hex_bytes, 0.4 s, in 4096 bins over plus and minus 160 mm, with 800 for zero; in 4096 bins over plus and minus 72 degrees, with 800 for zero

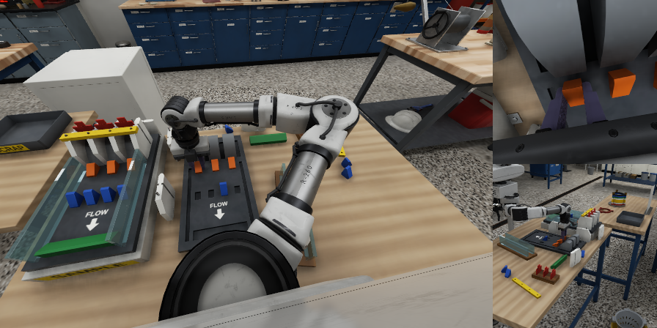R -175 472 365, 0 100 0, 98 0 18, 23. Base. Head -10 52. Camera 509, 0 78 62, 100 0 0

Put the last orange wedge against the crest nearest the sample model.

800801812800800800A7C800800800800800
